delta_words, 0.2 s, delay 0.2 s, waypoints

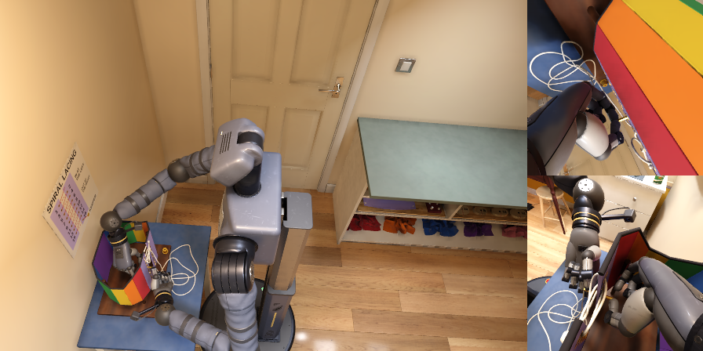R -363 1398 620, 40 91 9, -3 11 -99, 6, tips 17 32 106, 18 62 108, 7 44 74, -9 40 66, -22 39 59. L -318 1405 630, -31 -26 92, 8 -97 -24, 0, tips 17 -37 107, 19 -52 108, 7 -44 67, -10 -41 60, -21 -40 54. Base. Camera 1600, 6 79 61, 100 -7 0

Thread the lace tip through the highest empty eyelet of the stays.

R right 11 down 10 away 1 tipaway 0t500500500i501500500m500500499r500500500l500500500 L left 8 up 1 ccw 1 tipleft 1t501497498i501504498m500501500r501500499l500500500 B501500500
